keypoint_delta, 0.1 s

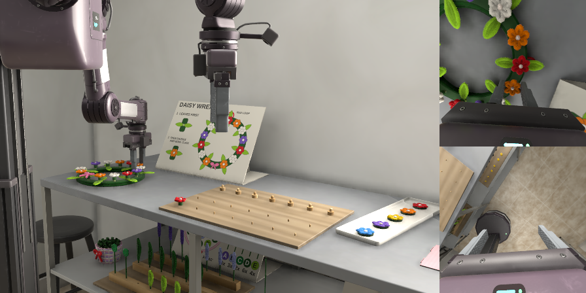R -1 104 807, 0 100 0, 9 0 -100, 110. L -307 396 1716, 0 100 0, 53 0 85, 33. Base. Camera 434, 0 18 98, 100 -1 0

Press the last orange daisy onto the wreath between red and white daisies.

R500500501 L499499500498499495505500505 B500500500
